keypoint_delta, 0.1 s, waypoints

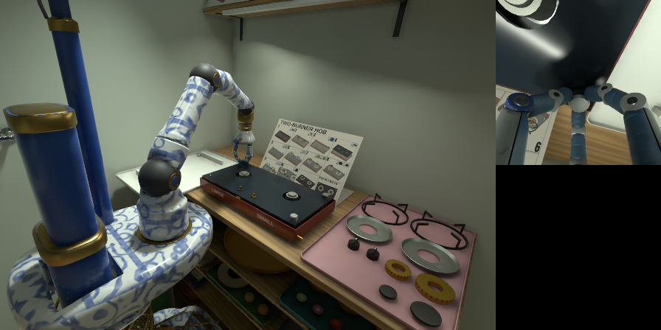R 3 436 1107, 1 100 0, -58 1 81, 19, tips 0 -17 144, 16 8 145, -16 9 145. Base. Camera 527, 2 38 92, 100 -4 0

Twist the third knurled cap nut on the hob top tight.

R500500499483500510520500493t500506497i488494494m513493493 B500500500
